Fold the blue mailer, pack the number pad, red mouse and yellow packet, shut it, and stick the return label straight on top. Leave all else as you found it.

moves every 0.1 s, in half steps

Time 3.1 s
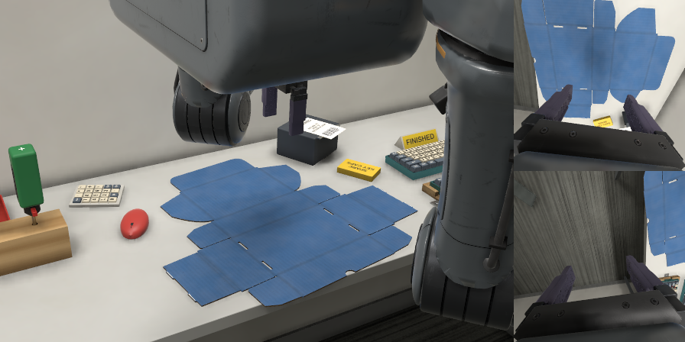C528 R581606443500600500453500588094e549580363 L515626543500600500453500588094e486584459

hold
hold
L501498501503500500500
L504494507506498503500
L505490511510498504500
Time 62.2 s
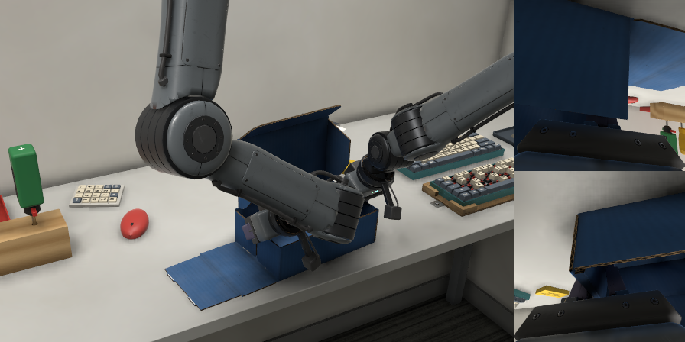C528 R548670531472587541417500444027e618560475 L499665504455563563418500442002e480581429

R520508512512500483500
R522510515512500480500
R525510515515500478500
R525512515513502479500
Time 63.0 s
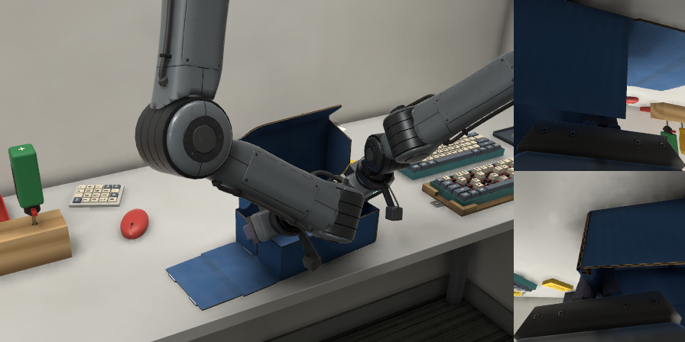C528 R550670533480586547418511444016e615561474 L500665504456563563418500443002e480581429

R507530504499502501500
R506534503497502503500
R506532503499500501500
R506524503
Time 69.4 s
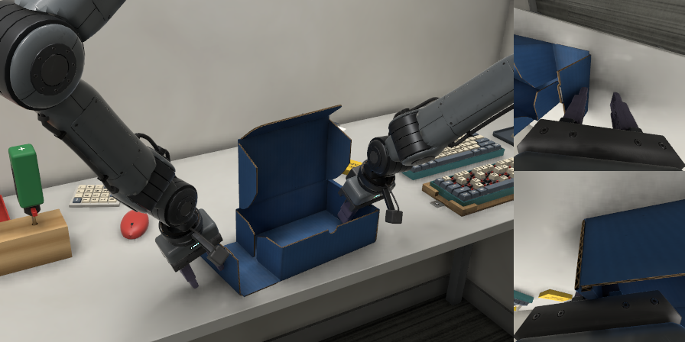C528 R550674532476588541417503445014e616562476 L481671480521591536419537454043e441550412

L518482510503502503500
L525470515506500503500e496492496
L531462518508500506500
L539460524508500506500
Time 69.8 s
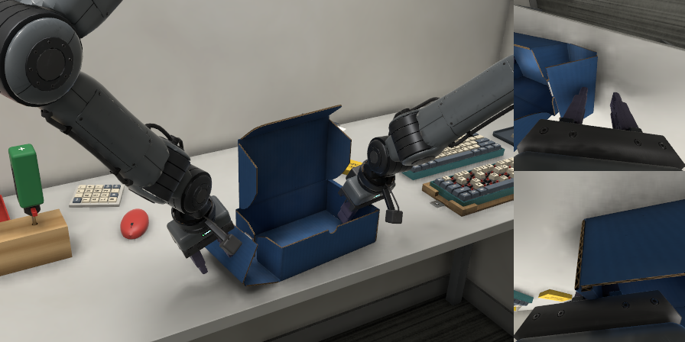C528 R550674532476588541417503445014e617562476 L485664483518590540418536456043e441549411

L545466527508500506500
L550472529510500504500
L553480532510500504500
L553486532508500506500
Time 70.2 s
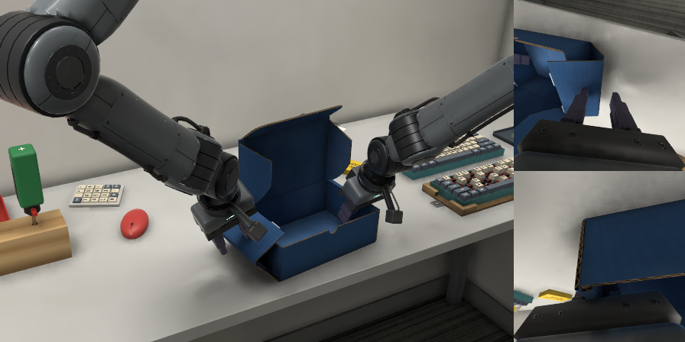C528 R550674532476588541417503445014e617562476 L494659489513588546416534458041e446551409

L563494537510500504500
L564502538508502500500
L549504522510504493500
L535502511510508488500
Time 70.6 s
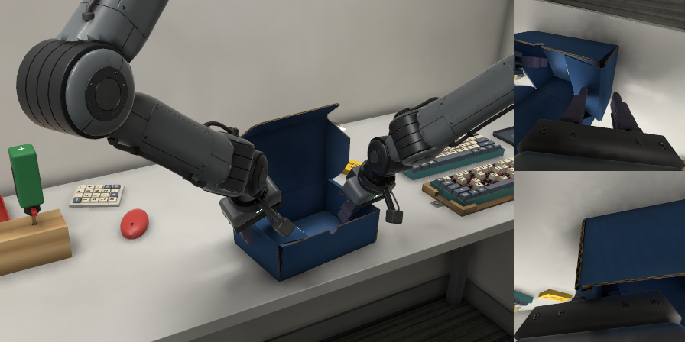C528 R550674532476588541417503444014e617562476 L506659495517583553416540463044e454558409

L518502502506506489500
L504500502
hold
hold
hold
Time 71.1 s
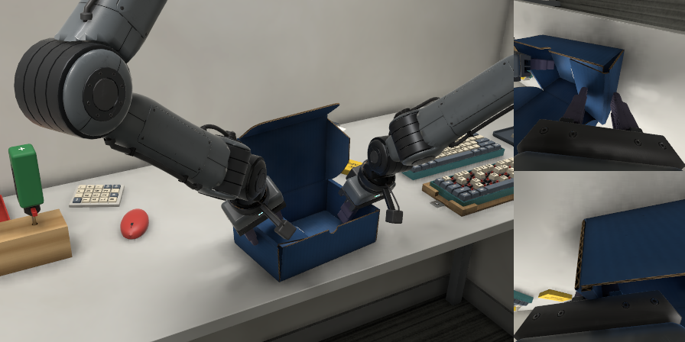C528 R550674532476588541417503444014e617562476 L507659496521582554417544465044e454558409

hold
L499500501
hold
hold
L501500501
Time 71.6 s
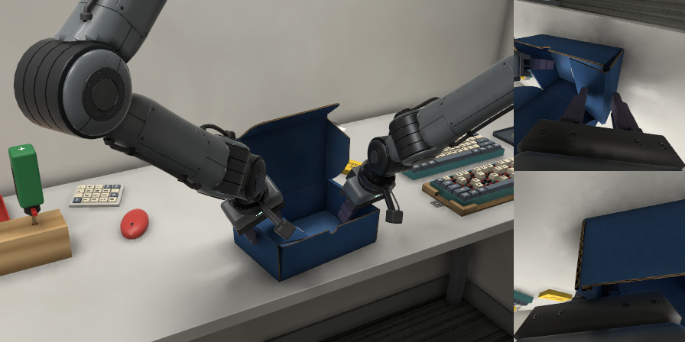C528 R550674532476588541417503444014e617562476 L507659496521582554417544465044e453558409

L506500506501500504500
L510500510504498510500
L508506509501492521500
L507512510495486532500
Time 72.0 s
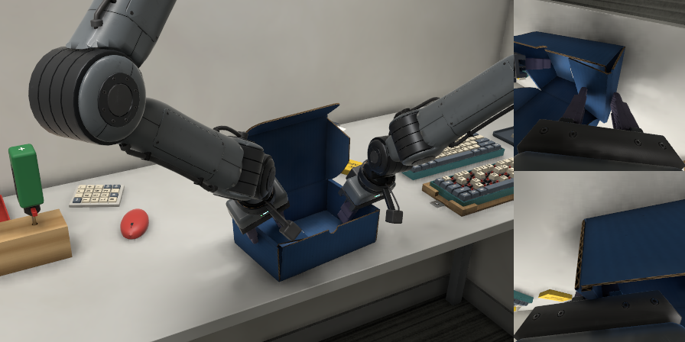C528 R550674532476588541417503445014e617562476 L507659497515582555415539465045e459560409

L503518511492484535500
L496524510491484534500
L493530510489484529500e579542527
L493536513488486522494
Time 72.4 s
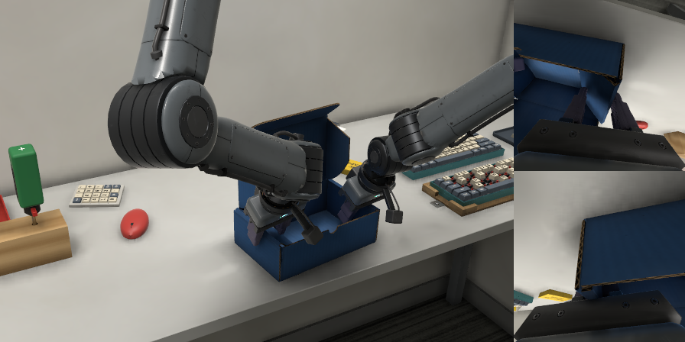C528 R550674532476588541417503445014e616562476 L507664500485586549414512451044e478569411

L490536512488488517500
L488534511488490514460
L491522505494494508460
L494510500498498504490
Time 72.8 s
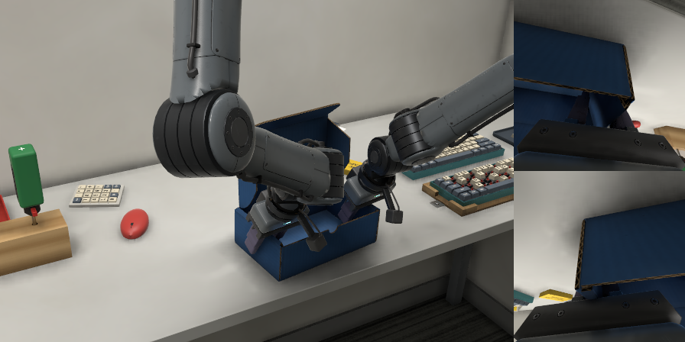C528 R550674532476588541417503445014e617562476 L504670501472587541417499445028e487575417

L504504502500500500490
L506506503499500501490
L503506500497500506492
L499506499496500507492
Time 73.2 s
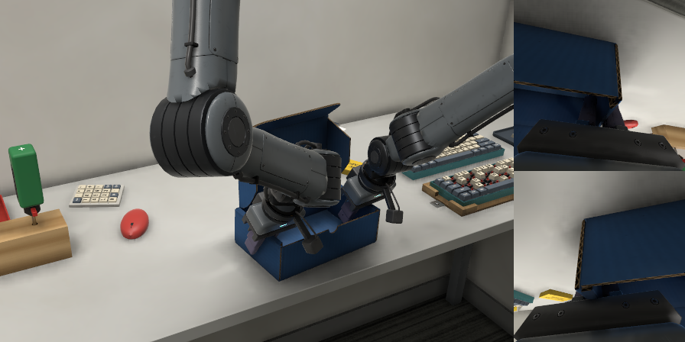C528 R550674532476588541417503445014e617562476 L503670500471587541417498445016e486574417

L496508496493500510492
L492508494491500514492
L490510493488500517492
L489510491488498517500
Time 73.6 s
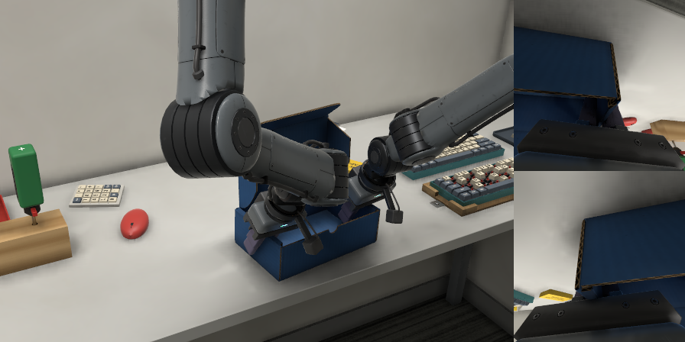C528 R550674532476588541417503445014e617562476 L502670500466586537417491445015e489575419

L490510493
hold
hold
hold
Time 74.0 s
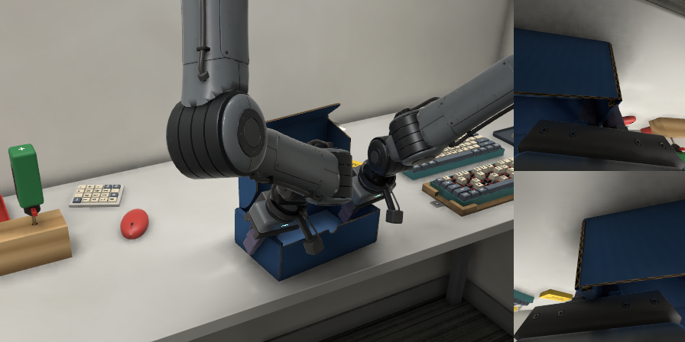C528 R550674532476588542417503445014e616562476 L502671500464586536417489445016e490576419

L492520494498500504505
L493528496501500499500
L494534494500498497500
L496534496499500499500
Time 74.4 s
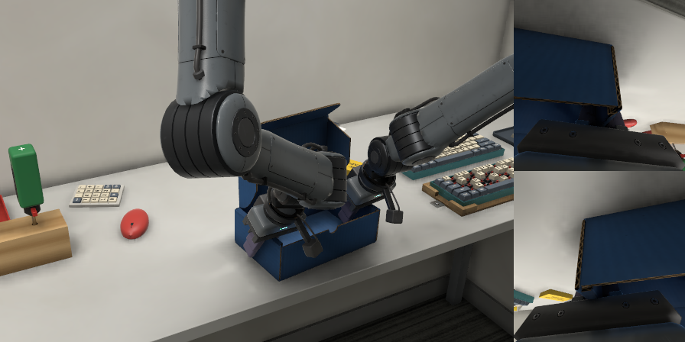C528 R550674532476588541417503445014e617562476 L502672500467586538417493445016e489575418

L494528497
L494526497501502504500
hold
L493520498
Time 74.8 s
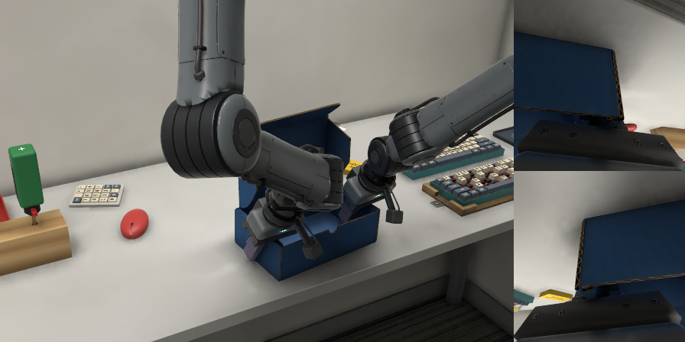C528 R550674532476588541417503445014e617562476 L502674499469588537417494444016e489576419

hold
hold
R500500500500500500500 L500500500500500500500
hold
hold
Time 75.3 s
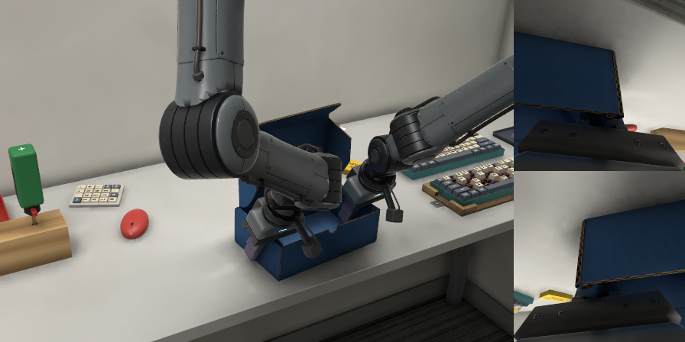C528 R550674532476588541417502445014e617562476 L502674499470588536417495444015e488576418

hold
R500500500500500500500 L500500500500500500505
hold
hold
R500500500501500499505
